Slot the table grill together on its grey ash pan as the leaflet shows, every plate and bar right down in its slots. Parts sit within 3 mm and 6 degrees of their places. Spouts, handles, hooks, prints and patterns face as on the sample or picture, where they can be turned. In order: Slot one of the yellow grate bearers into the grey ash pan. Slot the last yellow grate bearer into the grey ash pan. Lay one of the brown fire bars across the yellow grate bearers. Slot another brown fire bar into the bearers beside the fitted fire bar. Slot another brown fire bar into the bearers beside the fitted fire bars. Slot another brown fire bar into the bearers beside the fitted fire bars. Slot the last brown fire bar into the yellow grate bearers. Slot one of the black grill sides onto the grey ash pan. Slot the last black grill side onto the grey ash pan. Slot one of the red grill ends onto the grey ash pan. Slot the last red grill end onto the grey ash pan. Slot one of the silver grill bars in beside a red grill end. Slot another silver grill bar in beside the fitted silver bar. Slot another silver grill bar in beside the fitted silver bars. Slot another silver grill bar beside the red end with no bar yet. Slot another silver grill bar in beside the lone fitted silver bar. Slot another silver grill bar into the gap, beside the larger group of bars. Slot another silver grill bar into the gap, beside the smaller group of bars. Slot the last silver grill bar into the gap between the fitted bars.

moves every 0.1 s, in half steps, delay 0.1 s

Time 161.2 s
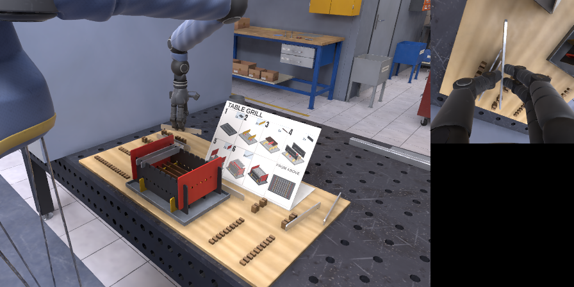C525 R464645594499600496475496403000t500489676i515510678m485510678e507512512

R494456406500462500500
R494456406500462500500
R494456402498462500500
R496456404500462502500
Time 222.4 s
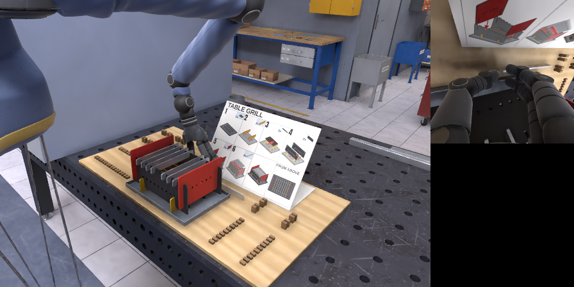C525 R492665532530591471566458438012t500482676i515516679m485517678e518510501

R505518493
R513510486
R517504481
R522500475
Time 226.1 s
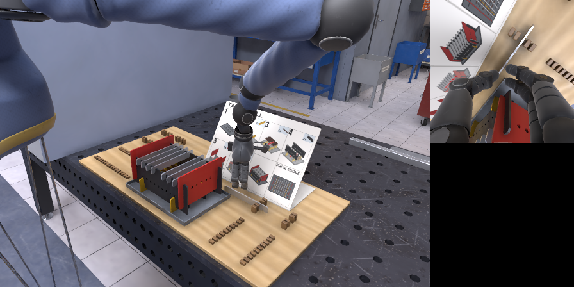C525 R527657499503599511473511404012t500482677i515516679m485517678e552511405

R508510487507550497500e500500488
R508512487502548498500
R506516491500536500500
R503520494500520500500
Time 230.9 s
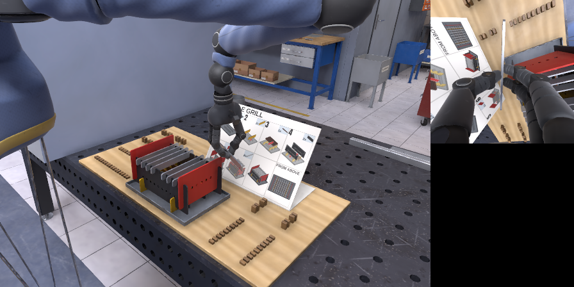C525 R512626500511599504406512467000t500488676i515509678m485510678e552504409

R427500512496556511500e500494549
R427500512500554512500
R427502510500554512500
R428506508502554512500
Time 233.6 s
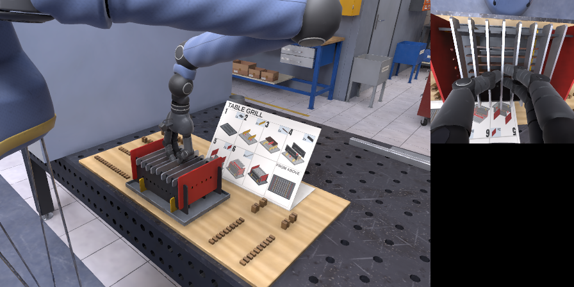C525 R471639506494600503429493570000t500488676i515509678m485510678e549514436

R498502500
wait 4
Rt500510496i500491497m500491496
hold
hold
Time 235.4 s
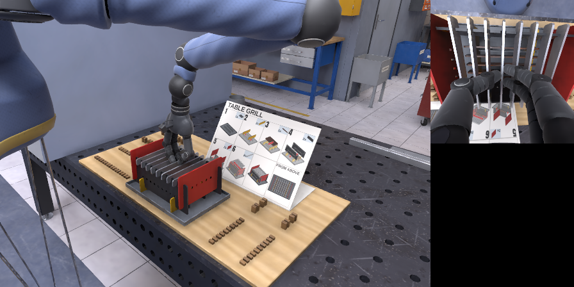C525 R471640507494600504429493570003t500486675i515512677m485513677e549515436

Ri500505501m500505501
R496500497t500493502i500506502m500506502
R496498497
R498488498t500493503
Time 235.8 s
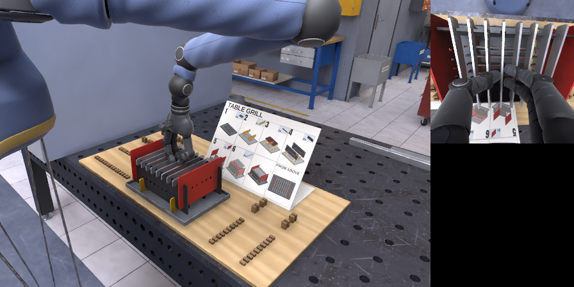C525 R471639506494600504429493570007t500485675i515514677m485515677e549515436

R498474498t500493503i500505502m500505502e501478494
R496458499i500501500m500500501
R496446499t500501500m500498499
R496446497t500503499i500499499m500497499
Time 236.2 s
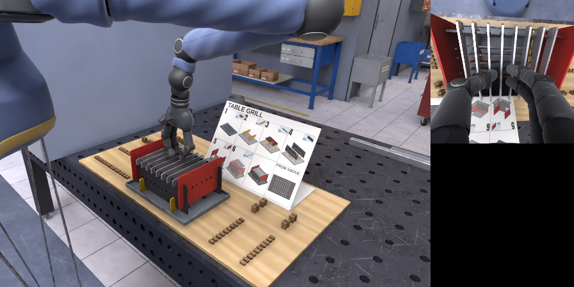C525 R471632507494600504429493570017t500478677i515518679m485519679e550511435

R496456499t500504499
R496474501
Rt500501500
R498500500
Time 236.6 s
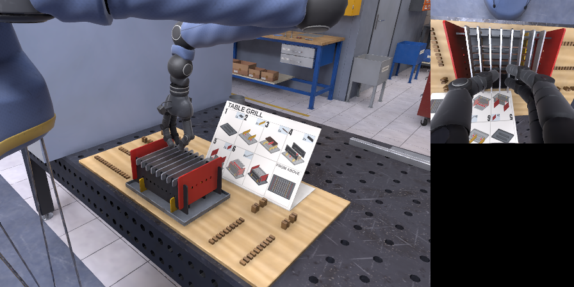C525 R471624507494600504429493570012t500482677i515517678m485516678e550507434

hold
hold
hold
R496486497t500497500i500503500m500504500
R496470499t500488500i500512500m500512500
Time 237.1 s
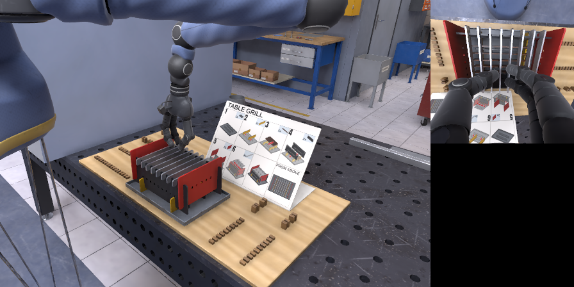C525 R471624507494600504429493570012t500482677i515517678m485516678e550507434

R496450499t500484500i500516500m500517500
R496438499e504462489
R498438500
R498448500t500497500e499446492
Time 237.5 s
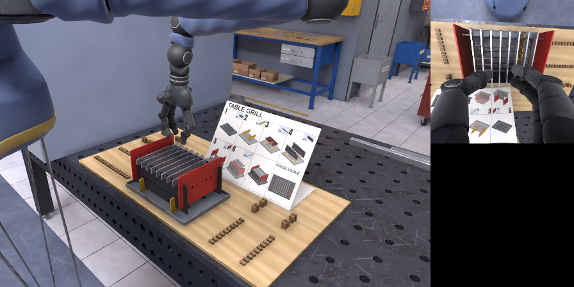C525 R471614507494600504429493570040t500468677i515530678m485530678e550502432

R498462498e499444494
R496474499e496464497
R496488499
hold
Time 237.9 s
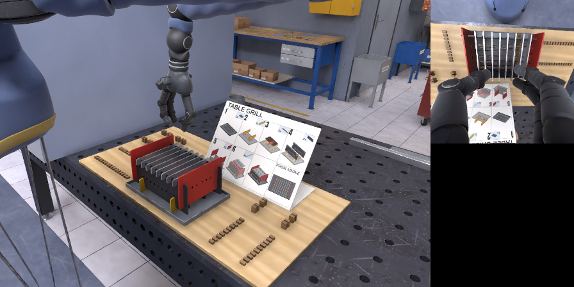C525 R471604507494600504429493570046t500465677i515533678m485534678e550492433

hold
hold
hold
hold
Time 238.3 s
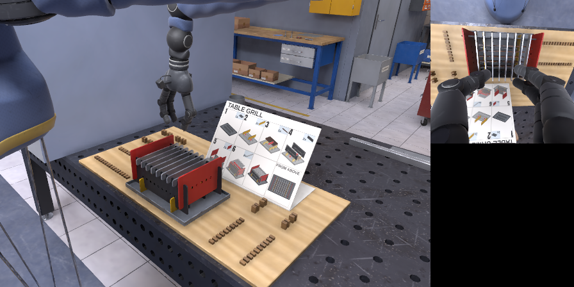C525 R471604507494600504429493570046t500465677i515533678m485534678e550491432

hold
hold
hold
hold
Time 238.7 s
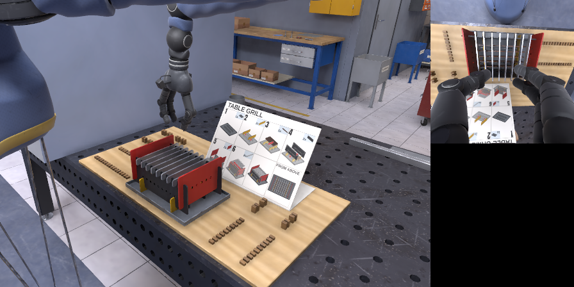C525 R471604507494600504429493570046t500465677i515533678m485534678e550491432

hold
hold
hold
hold
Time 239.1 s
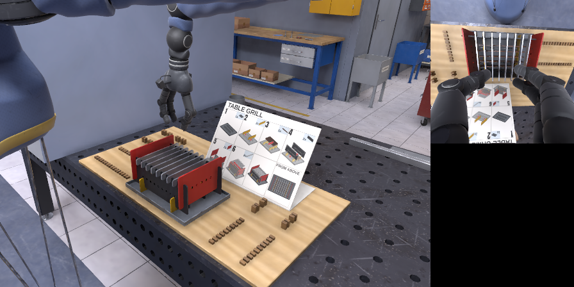C525 R471604507494600504429493570046t500465677i515533678m485534678e550492432

done
